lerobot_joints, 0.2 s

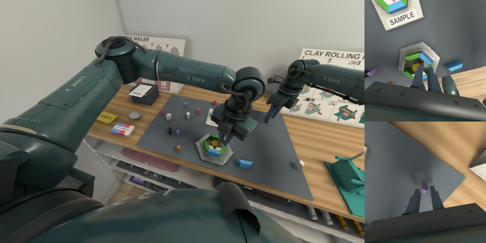R joints 98 21 -113 48 -71 81 -22, 622 -218 47, 0 0 -100, 72 -69 0, 25. L joints 100 12 -96 100 -83 85 58, 390 -26 79, 3 0 -100, -49 -87 -1, 13. Torso joints 307. Base. Camera 106 27 418, 67 23 -70, 33 -94 0
{"right_j1.pos": 98.4, "right_j2.pos": 20.9, "right_j3.pos": -113.1, "right_j4.pos": 48.4, "right_j5.pos": -70.7, "right_j6.pos": 80.8, "right_j7.pos": -21.8, "right_grip.pos": 23, "left_j1.pos": 99.6, "left_j2.pos": 11.5, "left_j3.pos": -95.8, "left_j4.pos": 100.3, "left_j5.pos": -83.0, "left_j6.pos": 84.6, "left_j7.pos": 58.4, "left_grip.pos": 12, "t1.pos": 307.4, "forward.pos": 0.0, "left.pos": 0.0, "turn_left.pos": 0.0}

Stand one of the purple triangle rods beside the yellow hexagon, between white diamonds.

{"right_j1.pos": 98.3, "right_j2.pos": 21.0, "right_j3.pos": -113.1, "right_j4.pos": 48.5, "right_j5.pos": -70.8, "right_j6.pos": 80.6, "right_j7.pos": -21.7, "right_grip.pos": 10, "left_j1.pos": 98.9, "left_j2.pos": 11.9, "left_j3.pos": -97.1, "left_j4.pos": 100.9, "left_j5.pos": -84.0, "left_j6.pos": 82.5, "left_j7.pos": 58.5, "left_grip.pos": 10, "t1.pos": 307.3, "forward.pos": 0.0, "left.pos": 0.0, "turn_left.pos": 0.0}
